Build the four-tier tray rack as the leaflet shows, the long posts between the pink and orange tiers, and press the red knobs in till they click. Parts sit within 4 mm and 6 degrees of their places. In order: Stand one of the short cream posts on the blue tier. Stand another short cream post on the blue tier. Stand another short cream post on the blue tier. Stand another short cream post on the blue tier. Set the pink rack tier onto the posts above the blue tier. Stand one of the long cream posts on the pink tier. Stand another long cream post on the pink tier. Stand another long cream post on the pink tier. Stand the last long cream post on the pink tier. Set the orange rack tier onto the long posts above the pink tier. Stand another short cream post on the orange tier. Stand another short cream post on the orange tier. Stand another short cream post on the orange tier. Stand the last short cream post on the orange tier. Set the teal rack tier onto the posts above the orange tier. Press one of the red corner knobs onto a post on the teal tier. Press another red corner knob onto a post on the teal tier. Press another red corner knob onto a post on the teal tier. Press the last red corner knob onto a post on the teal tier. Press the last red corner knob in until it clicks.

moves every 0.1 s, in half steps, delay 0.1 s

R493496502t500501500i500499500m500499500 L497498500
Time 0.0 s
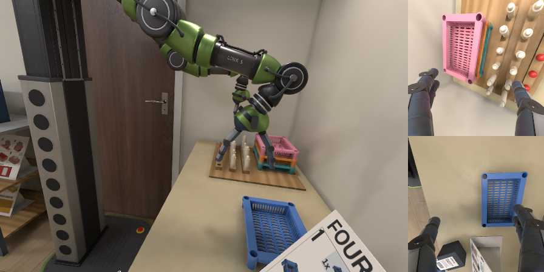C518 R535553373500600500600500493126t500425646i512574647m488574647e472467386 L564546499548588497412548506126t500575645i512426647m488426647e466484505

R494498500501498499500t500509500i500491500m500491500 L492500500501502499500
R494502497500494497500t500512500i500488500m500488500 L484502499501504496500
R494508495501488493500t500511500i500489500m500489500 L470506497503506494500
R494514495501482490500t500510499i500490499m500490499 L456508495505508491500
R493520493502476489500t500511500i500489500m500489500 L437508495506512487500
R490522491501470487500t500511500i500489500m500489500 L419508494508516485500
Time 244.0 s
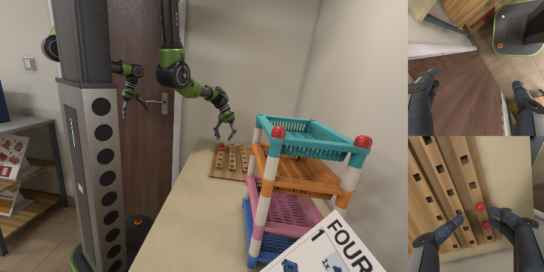C518 R535583505500600499405500532044t500469645i512530646m488530646e473501443 L405560527521596520432529433126t500575645i512426647m488426647e345486467

R499518504
R500506500501500501500
hold
hold
hold
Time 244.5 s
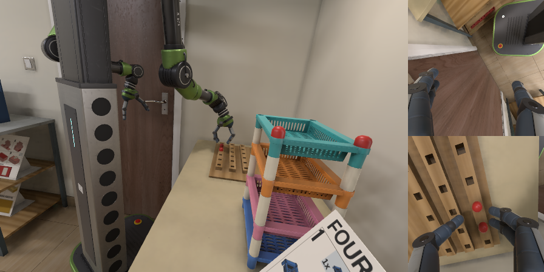C518 R535586506499600500405499531044t500469645i512530646m488530646e474501444 L405560526521596520432529433126t500575645i512426647m488426647e345486467

R499500499
hold
R498502496
hold
hold
R500500497
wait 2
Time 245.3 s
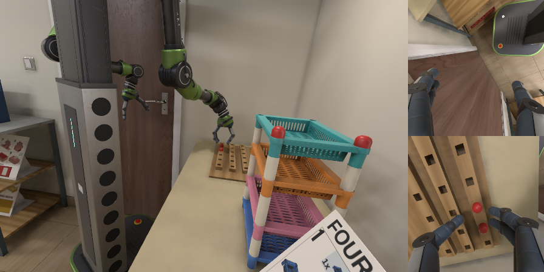C518 R535587505499600500405499531044t500469645i512530646m488530646e473501444 L405560527521596520432529433126t500575645i512426647m488426647e345486467

R499512499t500504500i500496500m500496500
R499528499
R499544499i500496500
R499550499500500497500t500505499i500496500m500497500
R500542500t500501500i500499500m500499500
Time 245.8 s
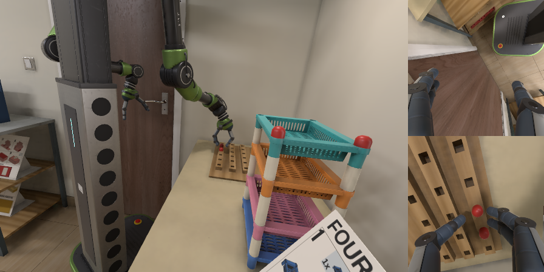C518 R535592505499600500405499531036t500473645i512526646m488527646e474500445 L405560526521596520432529433126t500575645i512426647m488426647e345486467

R500528500t500505499i500496499m500497499
R499514499t500498501i500500501m500500501
Rt500498501
Ri500502501m500501501
hold
hold
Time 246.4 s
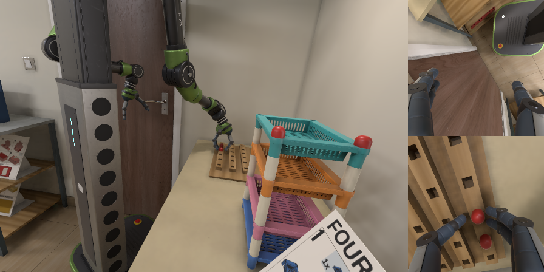C518 R535597505500600500405500531035t500474646i512525647m488526647e476500448 L405560527521596520432529433126t500575645i512426647m488426647e345486467

hold
hold
R501498499
hold
hold
R500498500
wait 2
Rt500509500i500491500m500491500
Rt500512500i500487500m500488500
Rt500513500i500487500m500487500
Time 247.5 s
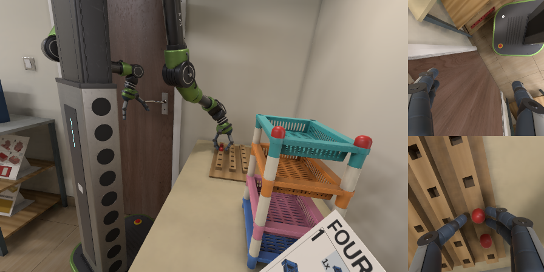C518 R535597505500600500405500531027t500477646i512522647m488522647e476500448 L405560527521596520432529433126t500575645i512426647m488426647e345486467

Rt500504499i500496499m500497499
Rt500509495i500491495m500492496
Rt500518490i500484492m500485493
R500490500t500523488i500481492m500482492
R499474499i500481492
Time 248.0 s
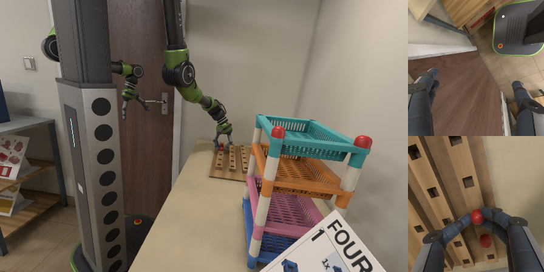C518 R535597505500600500405500531015t500485644i512516646m488516646e476500448 L405560527521596520432529433126t500575645i512426647m488426647e345486467

R504452487501502501500t500522489i500480492m500481492
R512430468501506501500t500520491i500481493m500483493
R524416446500510500500t500515494i500486495m500487495
R533408430500512500500t500517493i500483494m500485494
R538406419500514500500t500520491i500481492m500483493
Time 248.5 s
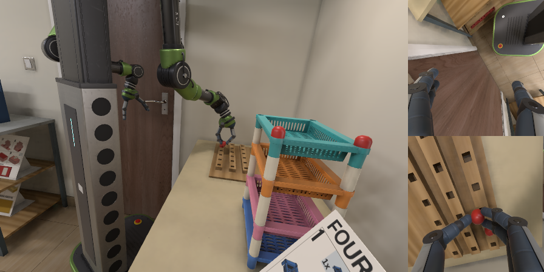C518 R538584500500600501406500534014t500485644i512517646m488516646e472501441 L405560527521596520432529433126t500575645i512426647m488426647e345486467

R542408414500514500500t500522489i500479491m500481492
R543410410497514500500
R543414407497514500500
R542416406497514500500
R542418406500514500500
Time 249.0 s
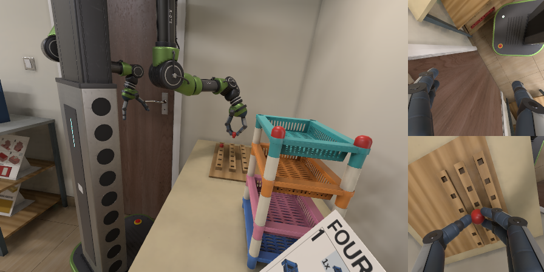C518 R547564481500600501410499544014t500485644i512516646m488516646e466501433 L405560526521596520432529433126t500575645i512426647m488426647e345486467

R541418403499514499500
R543420401499514499500
R541422400499514499500
R543424399500514500500
R543426399497514500500
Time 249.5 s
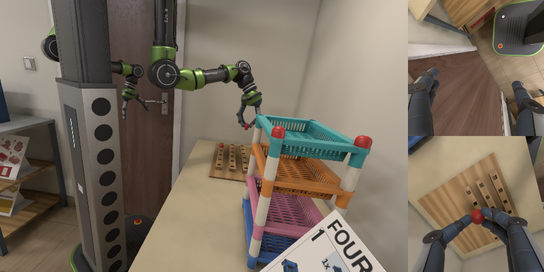C518 R557545458500600501416499554014t500485644i512516646m488516646e464501432 L405560526521596520432529433126t500575645i512426647m488426647e345486467

R544428397497514500500
R542430396497514500500
R542432393500516500500
R541434392499516499500
R542436390499514499500
